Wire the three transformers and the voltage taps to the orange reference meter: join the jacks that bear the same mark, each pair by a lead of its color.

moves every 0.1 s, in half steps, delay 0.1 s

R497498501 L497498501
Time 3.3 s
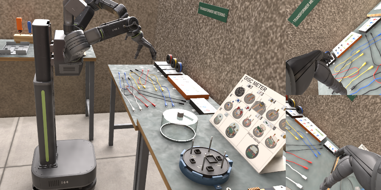C524 R513603606500600500597500525080t513490603i518589604m503590605r489590602l476588586e434577553 L493602710500600500403500475081t513510603i518411604m503410605r489410602l476412586e417554759

Lm500501500
Li498500500m500516499r500509501l500502501
Li497500500m500537488r500536496l502520506
Li496500500m501547468r502554473l505545497
L497500503i497500500m502536463r502544457l506552473
Lm501516473r502521462l504533460
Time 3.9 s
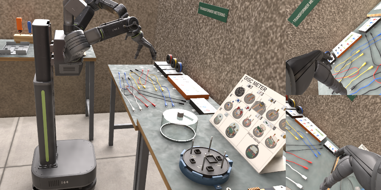C524 R513603606500600500597500525080t513490603i518589604m503590605r489590602l476588586e434577553 L493602710500600500403500475065t513510603i514411604m504455585r490457588l479446589e417554759

Li499500500m501504488
Lm500501494l500500488
Lm500500496r500500498
Rm500499500 Lr500499496l500500498
Ri498500500m500484499r500491501l500498501
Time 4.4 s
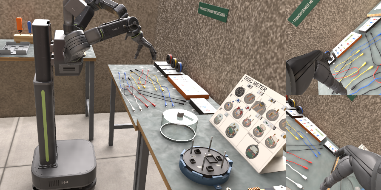C524 R513603606500600500597500525080t513490603i518589604m503590605r489590602l476588586e434577553 L493602710500600500403500475061t513511603i513411604m505463563r491467559l482468553e417554759

Ri496500500m500463488r500464495l502480506
Ri496500500m501453468r502446473l505455497
Ri497500500m502464463r502456456l506448473
Rm501484473l503467461
Rm501496488l502489470
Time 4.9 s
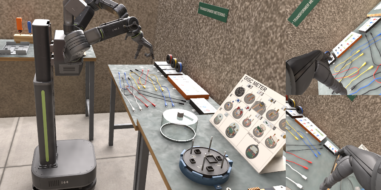C524 R513603606500600500597500525061t513490603i513589604m505538572r491534569l482535574e434577553 L493602710500600500403500475061t513511603i513411604m505463563r491466555l482467550e417554759

Rm500499494l500500486
Rm500500496r500501496l501500495
R497496503m500500497l500501497 L497496501
R497488503r500501497e502490501 L497490501e503490499
R497478501e502478501 L497478501e502480501
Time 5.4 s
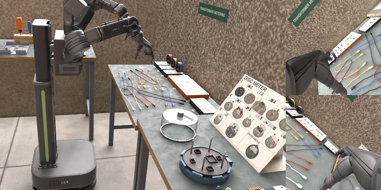C524 R513603606500600500597500525061t513489603i513589604m505537563r491534557l482533550e434577553 L493602710500600500403500475061t513511603i513411604m505463563r491466555l482467550e417554759

R497466501e500466500 L497466501e502466501
R497456501e500456500 L497456501e502456501
R497446503e501446503 L497446501e500450500
R497436503e500442504 L497438503e500446500
R497434501e500440504 L497434503e498446499
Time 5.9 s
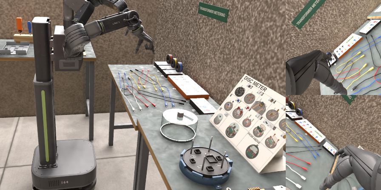C524 R513595606500600500597500525061t513489603i513589604m505537562r491534556l482533550e434570553 L493593710500600500403500475061t513511603i513411604m505463563r491466555l482467550e417547759

R497438501e501442503 L497438503e500448500
R497444501e501446503 L497444501e500448500
R497448501e502448501 L497450501e502450501
R497448501e500448500 L497450501e502450501
R497450501e500450500 L497450503e502450501
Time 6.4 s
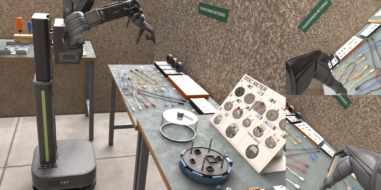C524 R513582606500600500597500525061t513489603i513589604m505537562r491534556l482533550e434558554 L493581710500600500403500475061t513511603i513411604m505463563r491466555l482467550e417536759

R497448501e500448500 L497448503e500450500
R497448503e502450501 L497448503e500450500
R497448503e502450501 L497450501e503450499
R497448503e502448501 L497448501e503450499
R497448501e500448500 L497450501e503450499
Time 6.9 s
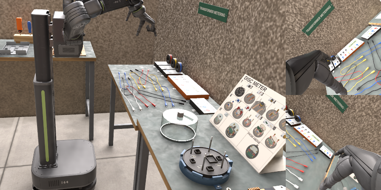C524 R513571606500600500597500525061t513489603i513589604m505537562r491534556l482533550e434547554 L493570710500600500403500475061t513511603i513411604m505463563r491466555l482467550e417525759

R497446501e500448500 L497446501e502450501
R496448500e500448500 L497450503e502450501
R496448500e500448500 L497448503e502448501
R497446503e502446501 L497446503e500446500
R497446503e502446501 L497446501e501446498
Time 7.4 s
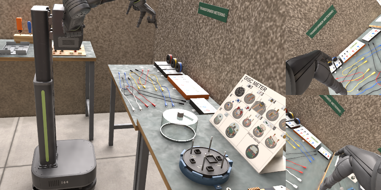C524 R513560606500600500597500525061t513489603i513589604m505537562r491534556l482533550e434536554 L493559710500600500403500475061t513511603i513411604m505463563r491466555l482467550e417514759

R497446503e502446501 L497446501e503448499
R497446501e502446501 L497446501e502448501
R497446501e502446501 L497446503e502448501
R497446501e502446501 L497448503e500448500
R497450503e500448500 L497452503e502450501
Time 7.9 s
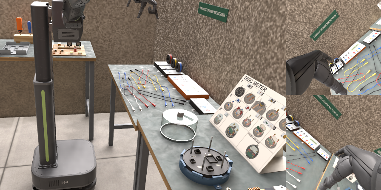C524 R513549606500600500597500525061t513489603i513589604m505537562r491534556l482533550e434525554 L493547710500600500403500475061t513511603i513411604m505463563r491466555l482467550e417502759

R497456503e501452498 L497458501e502450501
R495466502e501462498 L497468501e504458502
R497480501 L497480501e502474501
R497490501
hold
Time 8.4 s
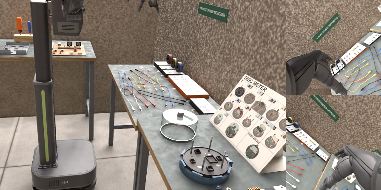C524 R513541606500600500597500525061t513489603i513589604m505537562r491534556l482533550e434516553 L493540710500600500403500475061t513511603i513411604m505463563r491466555l482467550e417492759

hold
hold
R490518502500498500500t500503501i500498501 L488498501500508500500t500497501i500503501
R484544501500496500500t500508501i500492501 L483502499500518500500t500492501i500508501
R478578501500492500500t500510498i500489497 L475516497500530500500t500490498i500511496
R473600501500490500500t500511492i500488491e497574468 L471534496500538500500t500489493i500512491
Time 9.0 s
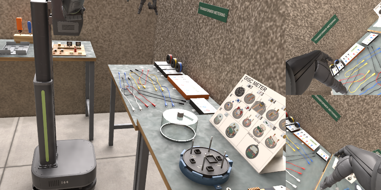C524 R512546606500600500596500526052t513495604i513583606m505537562r491534556l482533550e434518552 L492541709500600500402500481053t513505604i513417605m505463563r491466555l482467550e417493760

R471614502498488499500t500511487i500492488e491580467 L469554495498544499500t500489488i500511487
R468618503498488499500t500510489i500492489e483566475 L469572495498546499500t500490488i500510490
R467618505500488500500t500512493i500490494e474536484 L467586496500546500500t501488492i501510495
R465618504500488500500t501511497i501489497 L467594496500546500500t501489497i501510499
R466618502500488500500t501509499i501491499 L465602495500544500500t501490499i501505500e510548540
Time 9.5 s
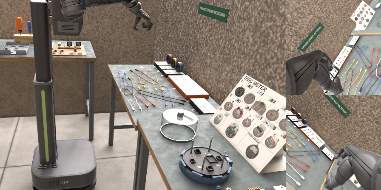C524 R507571606500600500594500535026t513512591i513566592m505537562r491534556l482533550e431532546 L486555708500600501401500513026t513487591i514436592m505463563r491466555l482467550e416500770

R467616500500490500500t501507500 L465608495500544500500t501492500i501505500e514552537
R471598500500492500500i501495500 L465614495500546500500t500498500i500503499e517554534
R478576501499494502500t500499499i501497499 L468616494499546502500t500493497i502512495m500500498r500500498l500500498e521560531
R487544500t500508496i502487494m500500498r500500498l501500498 L468620494497546501500t499503500i500502500m501500500r500500501l501500500e525564527
R493520501500498500500t500500499i500499500m501500500r501500500l501500500 L468622494497546501500t500499500r500500501e531574523
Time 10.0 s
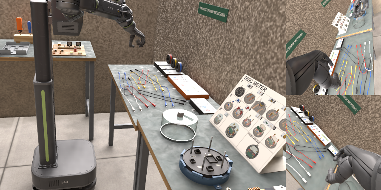C524 R501592606500600500591500541014t514520590i515556591m505537562r491534556l482533550e427531545 L479579707500600501411500546010t514477590i515447589m505463562r492466554l482467550e419512778

Rt500501500i500499501m500500501 L468624494498546499500t501493498i501506499m500500499r500500499l500500499e531588528
Rt500498502i499506503r500500501l500500501 L466626493500544500500t501500500i499499501m499500500r500499500l500499500e533592524
L465628495500544500500t500501501r500500501l500499500e530598520
L468628494500544500500m500500501r500500501l500500501e530596511
L468626494500544500500i500498500e524596509
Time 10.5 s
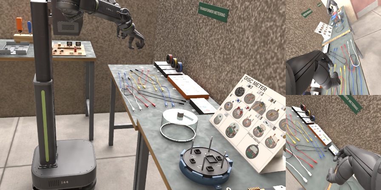C524 R501594606500600500591499541011t514522591i515556591m505537563r492534556l482533550e427531545 L473606705500600500431500573010t514477590i514445592m505463562r492466556l482467550e426529783

L468626494500544500500i500499500e523592504
L468626494498544499500e521592497
L468626494498546499500e519594491
L468626494501546498500e517596488
L468626494501546498500e515596482
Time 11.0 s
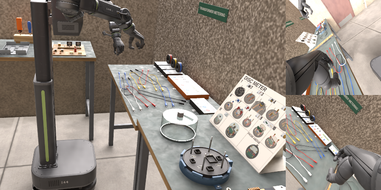C524 R501594606500600500591500541011t514522591i514556591m505537563r492534556l482533550e427531545 L467634704500600500459500591012t514478591i514444592m505463562r492466556l482467550e431550783

L468624494501544498500e513594477
L469622495500542500500e512588473
L474604495498536499500e505580474
L480580495499528497500e504562477
L487548499
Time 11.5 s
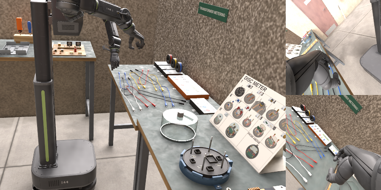C524 R501594606500600500591500541011t514522591i514556591m505537563r492534556l482533550e427531545 L461660702499600500489500599012t514478591i514444592m505463562r492466556l482467550e434570779

hold
L497504501500502500500
hold
hold
hold
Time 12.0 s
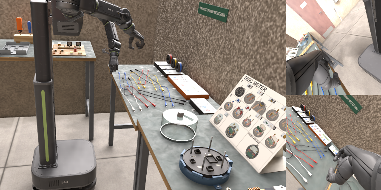C524 R501594606500600500591500541011t514522591i514556591m505537563r492534556l482533550e427531545 L460664702500600500494500600012t514478591i514444592m505463562r492466556l482467550e434574777

hold
hold
R495498502 L497498501
hold
L497498503
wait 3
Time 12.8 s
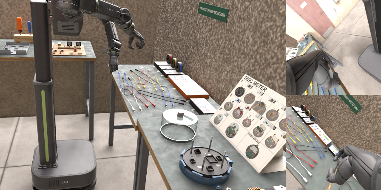C524 R500594606500600500591500541011t514522591i514556591m505537563r492534556l482533550e427531545 L460664702500600500494500600012t514478591i514444592m505463562r492466556l482467550e434574777

B501500499
B506500493
R497498501 B516501482
L500500500 B527501468
B538501456
B546501447
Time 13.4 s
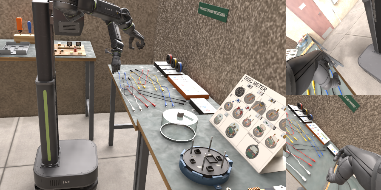C524 R502593602501600500593499537011t514522591i514556591m505537563r492534556l482533550e427531545 L466663700500600500499500600012t514478591i514444592m505463562r492466556l482467550e445574776

B551501441
B554500438
B554500438
B551500441
B545500447
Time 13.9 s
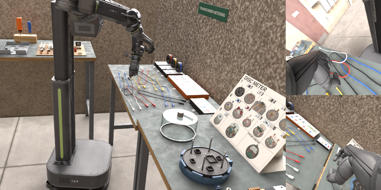C524 R514594584500600500599500516011t514522591i514556591m505537563r492534556l482533550e426531544 L499664687500600500520500598012t514478591i514444592m505463562r492466556l482467550e493574766

B537501456
B527501468
B516501481
hold
hold
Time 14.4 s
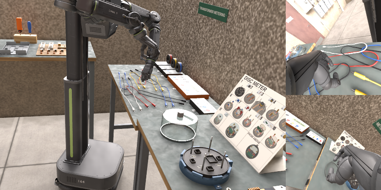C524 R518594570500600500600500502011t514522591i514556591m505537563r492534556l482533550e425530544 L518664675500600500534500594012t514478591i514444592m505463562r492466556l482467550e524574754

hold
hold
hold
L504528500t500501500i500499500
L504554502t500502500i500498500
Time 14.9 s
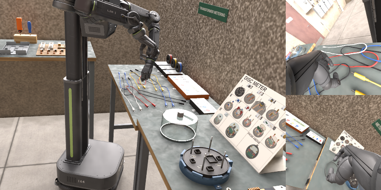C524 R517594570500600500600500502011t514522591i514556591m505537563r492534556l482533550e426531544 L517664675500600500534500594012t514478591i514444592m505463562r492466556l482467550e524574754

L501576503
L501580503
L501574503
L501562503
L499540502
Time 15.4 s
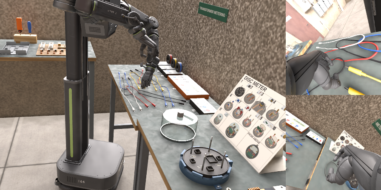C524 R517594570500600500600500502011t514522591i514556591m505537563r492534556l482533550e425531544 L518678675499600500534500594014t514479591i514442592m505463562r492466556l482467550e521585750

L499520502
hold
hold
Lt500501499
hold
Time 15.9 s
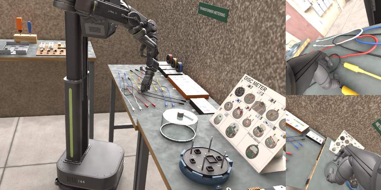C524 R517594570500600500600500502011t514522591i514556591m505537563r492534556l482533550e425531544 L519683675500600500534500594014t514479591i514442592m505463562r492466556l482467550e519589749

hold
hold
hold
Lt500496500i500504500
Li500505500
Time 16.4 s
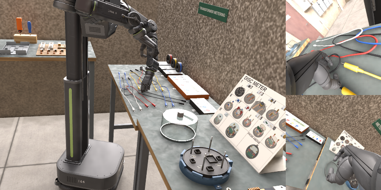C524 R517594570500600500600500502011t514522591i514556591m505537563r492534556l482533550e425531544 L519683675500600500534500594015t514480590i514442592m505463562r492466556l482467550e519589749

Li500505500
Lt501497500i501505500
Li501505500
Lt500498500i500505500
Lt500497500i501505500
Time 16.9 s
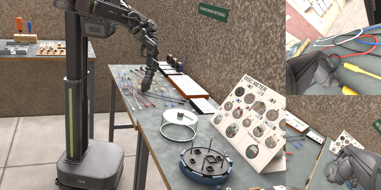C524 R517594570500600500600500502011t514522591i514556591m505537563r492534556l482533550e425531544 L519683675500600500534500594007t515475590i515449592m505463562r492466556l482467550e519589749

Li501505500
Lt500497500i501505500
Lt500497500i500505499
Lt500496500i500504499
Lt500496500i501504499
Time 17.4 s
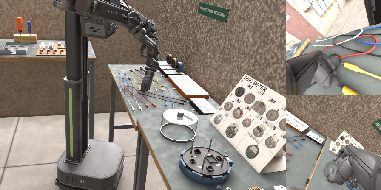C524 R517594570500600500600500502011t514522591i514556591m505537563r492534556l482533550e425531544 L519683675500600500534500594000t515471590i516456592m505463562r492466556l482467550e519589749

L499490502t500496500i501504499
L503466499t500495500e516470503
L507440494t500497500i500502499
L517416488t500495497i500505496r500500499l500500499
L526402481t500491495i501509494m500500497r500500497l501500498
